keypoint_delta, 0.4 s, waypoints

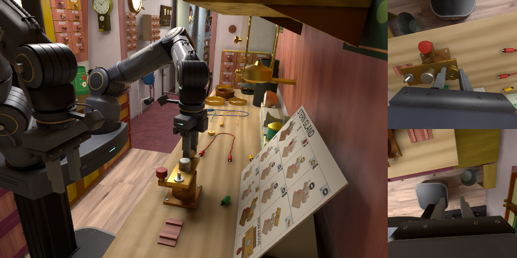R -237 298 430, 0 100 0, -30 0 -95, 33. L 4 344 655, 1 100 0, 47 0 88, 29. Base. Camera 453, 2 38 92, 100 -4 0

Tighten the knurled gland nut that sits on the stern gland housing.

R499500501501500499501500499 L499499500495500519506500482 B501500500
